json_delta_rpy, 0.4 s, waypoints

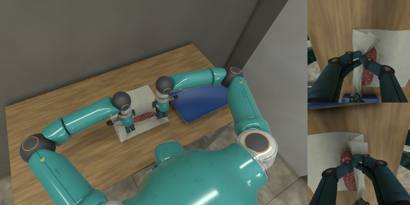R 378 -93 92, -3 3 -100, -100 0 3, 0, tips 0 -9 143, 12 -4 143, -12 -3 145. L 378 75 96, -1 -3 -100, 100 0 -1, 0, tips 0 10 145, 12 -2 145, -12 -1 146. Base. Camera 23 143 869, 47 -26 -84, -43 -90 4

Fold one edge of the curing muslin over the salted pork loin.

{"right": {"position": {"x": 35.0, "y": 0.2, "z": -20.2}, "rotation": {"roll": -0.1, "pitch": -0.3, "yaw": 0.0}, "thumb": {"thumb_x": 0.0, "thumb_y": 8.9, "thumb_z": -4.3}, "index": {"index_x": 0.0, "index_y": -5.1, "index_z": -2.5}, "middle": {"middle_x": 0.0, "middle_y": -9.2, "middle_z": -5.1}}, "left": {"position": {"x": 37.0, "y": 1.0, "z": -22.9}, "rotation": {"roll": 0.0, "pitch": -0.2, "yaw": 0.0}, "thumb": {"thumb_x": 0.0, "thumb_y": -13.9, "thumb_z": -6.6}, "index": {"index_x": 0.0, "index_y": 9.3, "index_z": -4.7}, "middle": {"middle_x": 0.0, "middle_y": 10.5, "middle_z": -5.6}}}
